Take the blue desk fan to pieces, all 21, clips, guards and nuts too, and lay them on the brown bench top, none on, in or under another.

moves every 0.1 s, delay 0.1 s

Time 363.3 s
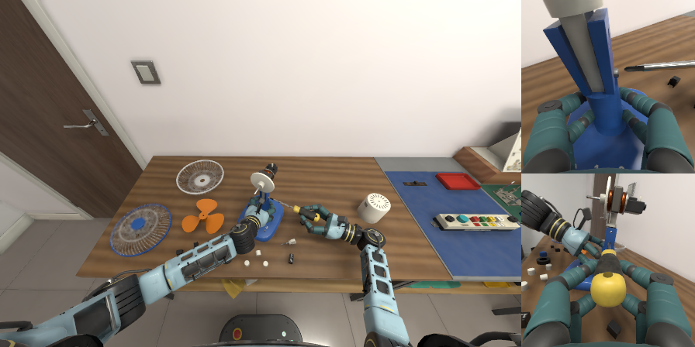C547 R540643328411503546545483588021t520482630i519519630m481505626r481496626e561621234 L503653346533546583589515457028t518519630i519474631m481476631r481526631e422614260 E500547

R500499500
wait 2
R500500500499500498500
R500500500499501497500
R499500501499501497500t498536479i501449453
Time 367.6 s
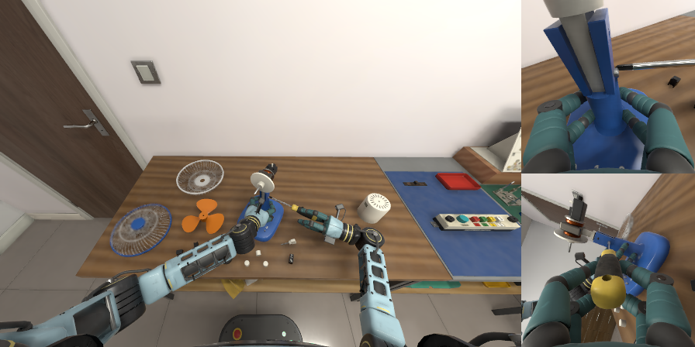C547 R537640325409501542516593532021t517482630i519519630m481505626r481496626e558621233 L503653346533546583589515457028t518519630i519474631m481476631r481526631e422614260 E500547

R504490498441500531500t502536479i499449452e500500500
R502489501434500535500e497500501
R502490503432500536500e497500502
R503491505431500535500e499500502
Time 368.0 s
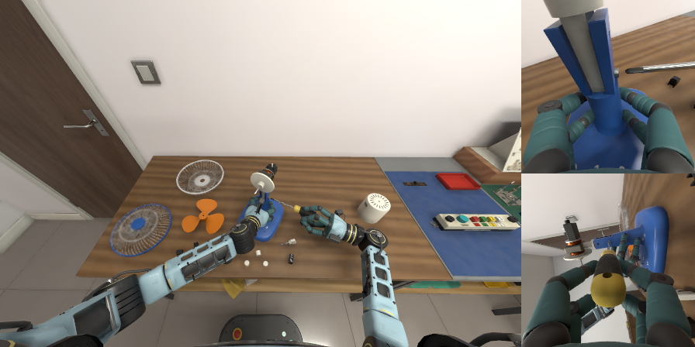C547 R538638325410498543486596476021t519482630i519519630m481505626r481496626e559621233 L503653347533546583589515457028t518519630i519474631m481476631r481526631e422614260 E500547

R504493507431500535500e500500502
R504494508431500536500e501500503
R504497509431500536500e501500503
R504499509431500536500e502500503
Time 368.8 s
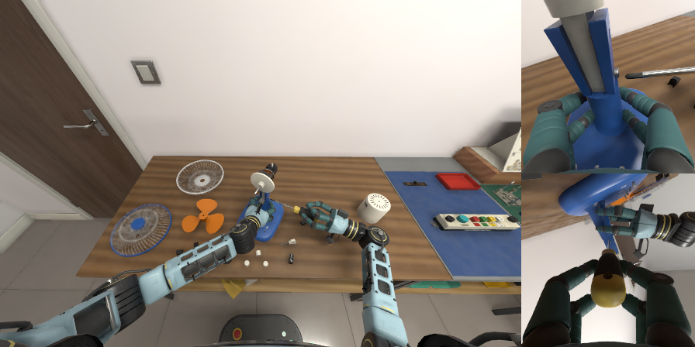C547 R541636330413496550458453423021t520482630i519519630m481505626r481496626e559621234 L503653346533546583589515457028t518519630i519474631m481476631r481526631e422614260 E500547

R502509503431501536500e504500501
R501510501431500536500e504500501
R499510499431500535500e505500501
R498510497431500535500e505500500
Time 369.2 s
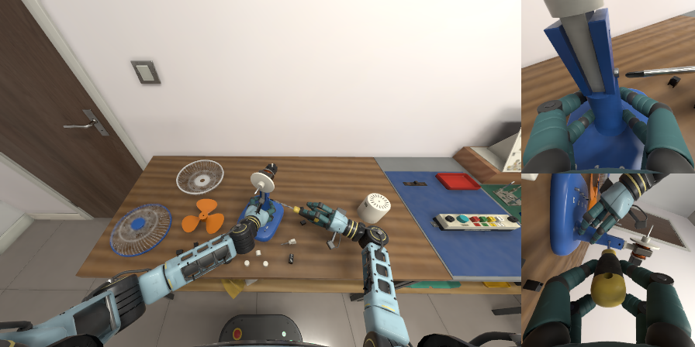C547 R542639332414500552491402485021t520482630i519519630m481505626r481496626e561621234 L503653346533546583589515457028t518519630i519474631m481476631r481526631e422614260 E500547

R497509495431500535500e504499499
R497508493431500536500e504500499
R496506492431500536500t498536480e504500498
R496505492435500534500e504500498
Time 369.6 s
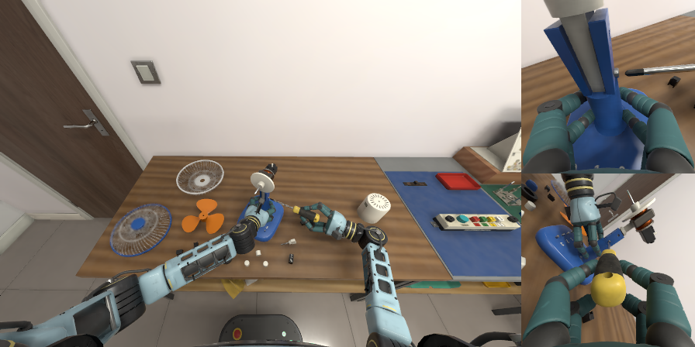C547 R541642331413505550529424558021t520482630i519519630m481505626r481496626e562621234 L503653346533546583589515457028t518519630i519474631m481476631r481526631e422614260 E500547

R497503493453500524500e502500498
R498501496
hold
R499499499498500501500t501536479
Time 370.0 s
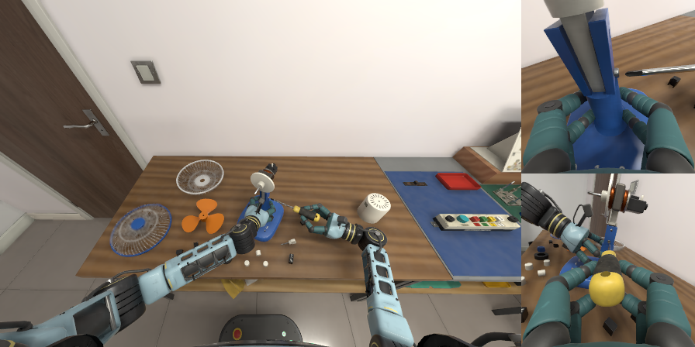C547 R540643328412506547545479587021t518482631i519519630m481505626r481496626e563621233 L503653346533546583589515457028t518519630i519474631m481476631r481526631e422614260 E500547

hold
hold
hold
hold
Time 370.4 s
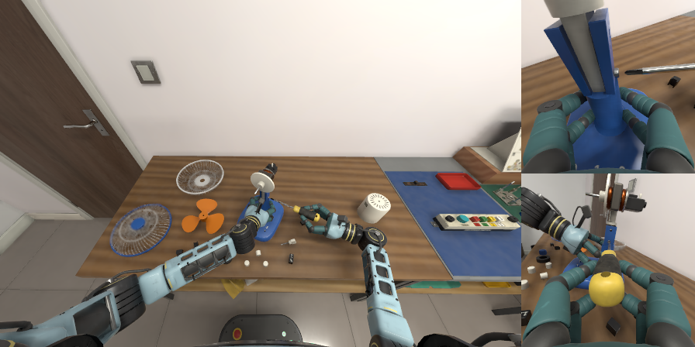C547 R540643328412506547545483588021t519482631i519519630m481505626r481496626e563621233 L503653347533546583589515457028t518519630i519474631m481476631r481526631e422614260 E500547

hold
R499499501500499501500
R498499502500498501500
R496499503
R495500503
R494500502
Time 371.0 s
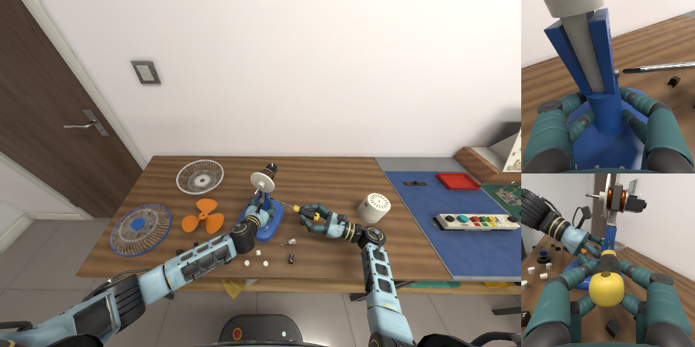C547 R540643329411505545544484588021t519482631i519519630m481505626r481496626e563621234 L503653346533546583589514457028t518519630i519474631m481476631r481526631e422614260 E500547

R494499502504500499500
R497498504522500489500 Lt500467481i501553453m501552455r501446465
R500497506543500478500
R501495508560500469500e497500503
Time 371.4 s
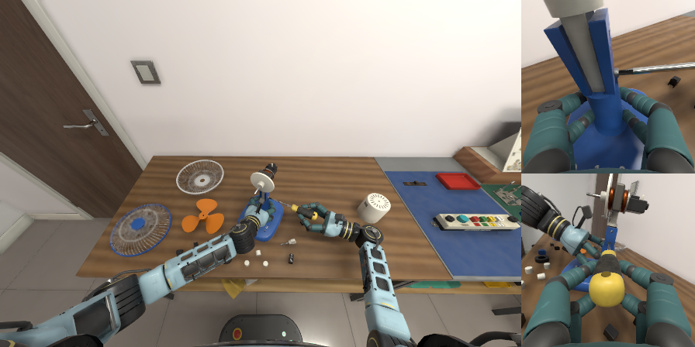C547 R538643330411505545544481588021t519482631i519519630m481505626r481496626e563621235 L503653347533546583589515457028t518519630i519474631m481476631r481526631e422614260 E500547

R501493507567500465500e495500502
R500491506569500464500e494500501
R500490504570500464500e495500499
R499489502570500464500e495500498
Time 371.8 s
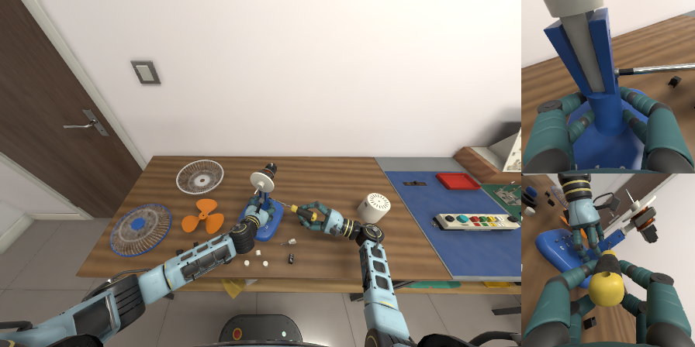C547 R539641332413505548521414547021t519482631i519519630m481505626r481496626e562621236 L502653347533546583589515457028t519519630i519474631m481476630r481527631e422614260 E500547

R498489500570500464500e494501497 Li501553454m501552456r501446466
R497489498570500464500e493501496 Li501553454m501552456r501446466
R496490496570500464500e493501496 Li501553454m501552456r501446466
R495491495570500464500e494500496 Li501553453m501552455r501446465
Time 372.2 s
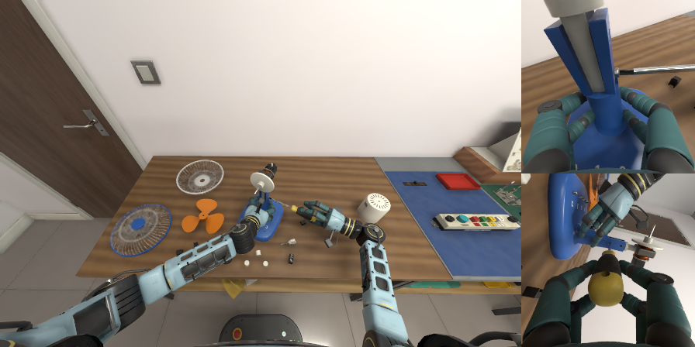C547 R540638333414502551481406470021t519482631i519519630m481505626r481496626e560621235 L503653347533546583589515457028t519519630i519474631m481476630r481527631e422614260 E500547

R494493493570500465500e494500496 Li501553453m501552456r501446465
R493495492569500465500e494500496 Li501553453m501552456r501446465
R493497491570500465500e494500496 Li501553453m501552456r501446465
R493499491570500464500e495500497 Li501553453m501552456r501446465
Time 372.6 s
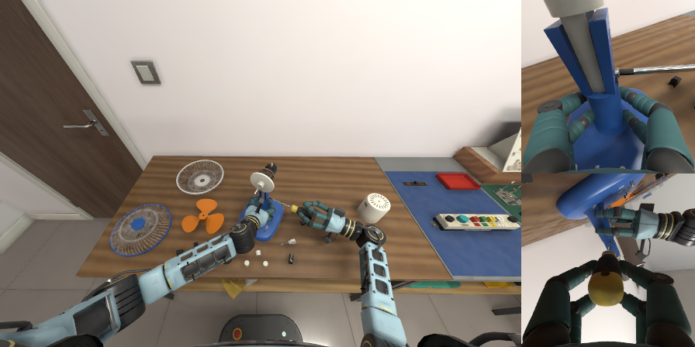C547 R539636331413498550455458421021t519482631i519519630m481505626r481496626e559621233 L502653347533546583589515457028t519519630i519475631m481477630r481527631e422614260 E500547

R493501491570500464500e497500498 Li501553453m501552456r501446465
R494504492570500465500e498500499 Li501553453m501552456r501446465
R494506493570500465500e499500501 Li501553453m501552456r501446465
R495507494570500465500e500500502 Li501553453m501552456r501446465
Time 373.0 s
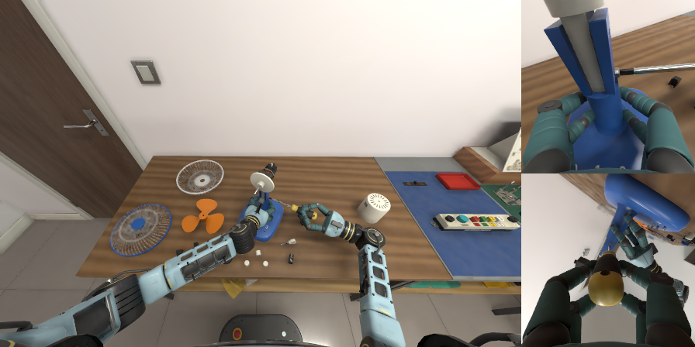C547 R537636328412496547458554427021t519482631i519519630m481505626r481496626e558622232 L503653347533546583589515457028t519519630i519475631m481477630r481527631e422614260 E500547

R495508495570500464500e501500503 Li501553453m501552456r501446465
R496509498570500464500e502500504 Li501553453m501552456r501446465
R497509499566499466500e502500505 Li501553453m501552456r501446465
R498507500547499475500 Li501553453m501552456r501446465
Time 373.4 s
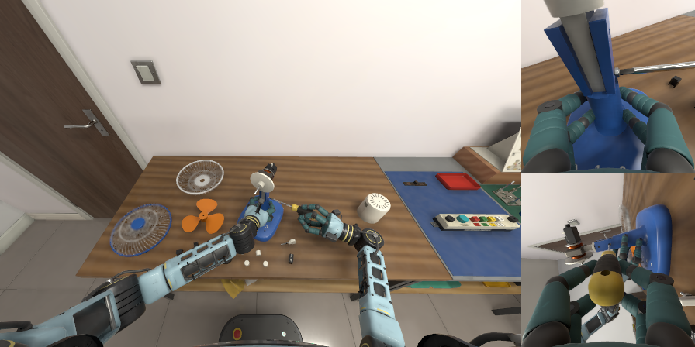C547 R536639326410497544493599492021t519482631i519519630m481505626r481496626e558622233 L502653347532546583589515457028t519519630i519475631m481477630r481527631e422614260 E500547

R498504500526499486500 Li501553453m501552456r501446465
Li501553453m501552456r501446465
R498500500503500498500 Lt499467481i501553453m501552456r502446465
Li501553453m501552456r502446465
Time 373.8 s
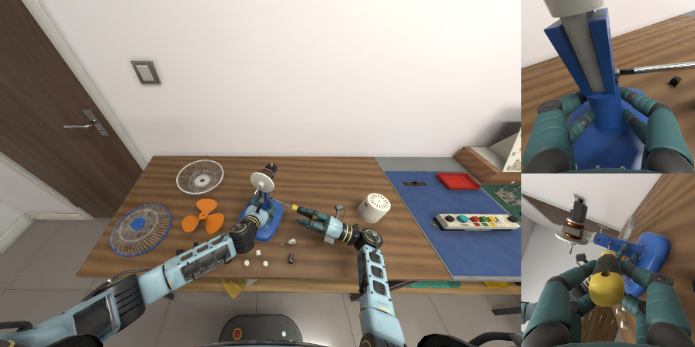C547 R536641326410499543514594532021t519482631i519519630m481505626r481496626e558621234 L502653347532546583589515457028t519519630i519475631m481477630r481527631e422614260 E500547

Li501553453m501552456r502446465
R500499499 Li501553453m501552456r502446465
R504499497 Li501553453m501552456r502446465
R506498496488500506500 Li501553453m501552456r502446465
R506495496467500517500 Li501552453m501552456r502446465
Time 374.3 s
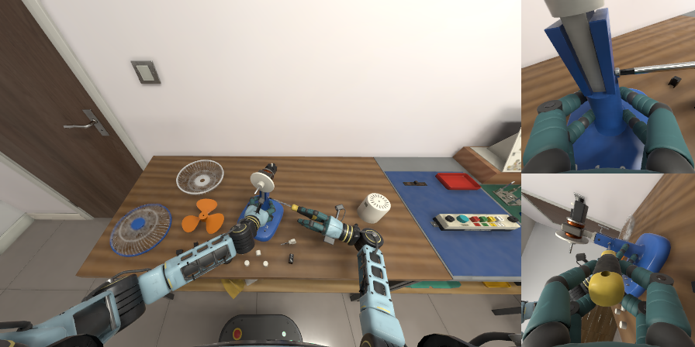C547 R537640326410499543515593533021t519482631i519519630m481505626r481496626e559621233 L503653347533546583589514457028t519519630i519475631m481477630r481527631e422614260 E500547

R504492497448500527500e500500496 Li501552453m501552456r502445465
R502490499437500533500e498500497 Li501552453m501552456r502445465
R502490501433500535500e497500498 Li501552453m501552456r502445465
R502491503431500535500e499500498 Li501552453m501552456r502445465
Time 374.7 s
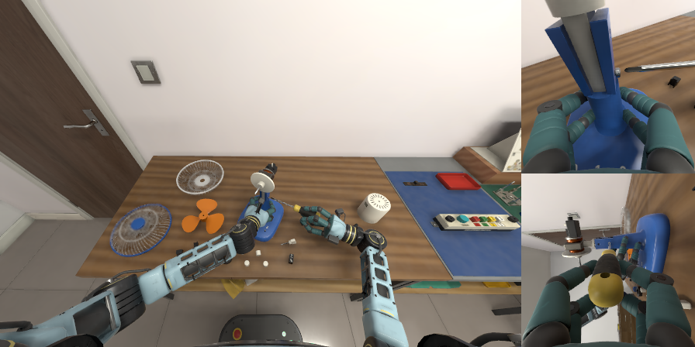C547 R538638325410497544490599487021t519482631i519519630m481505626r481496626e559621232 L503653347533546583589514457028t519519630i519475631m481477630r481527631e422614260 E500547

R503492505431500535500e500500499 Li501552454m501552456r502445465
R504493507431500536500e501500500 Li501552454m501552456r502445465
R504496508431500536500e502500501 Li501552454m501552456r502445465
R504498508431500536500e504500502 Li501552454m501552456r502445465
